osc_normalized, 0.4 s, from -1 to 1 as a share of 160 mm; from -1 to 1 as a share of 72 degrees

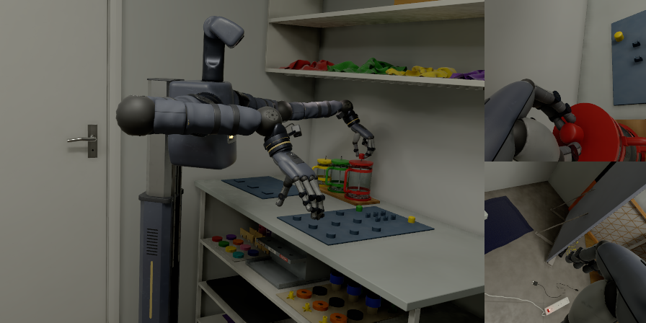R 400 -440 240, 0 0 -100, 87 -50 0, 96, tips 15 -12 123, 21 106 124, 4 106 125, -13 107 122, -28 104 102. L 568 640 211, 0 0 -100, -94 33 0, 22, tips 15 -27 124, 24 -64 125, 6 -64 125, -10 -43 56, -22 -42 51. Base. Camera 496 -1617 565, -20 96 -19, 98 21 5

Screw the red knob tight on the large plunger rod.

[0.000, 0.000, 0.000, 0.000, 0.000, 0.000, -1.00, 0.000, 0.000, 0.000, 0.000, 0.000, 0.000, 0.000, 0.000, 0.000, 0.000, 0.000, 0.000, 0.000, 0.000, 0.000, 0.002, 0.000, -0.005, -0.003, 0.001, 0.410, 0.34, -0.001, 0.019, 0.000, 0.001, -0.018, 0.000, 0.000, -0.034, 0.000, 0.001, 0.012, 0.037, 0.001, 0.010, 0.029, 0.000, 0.000, 0.000]
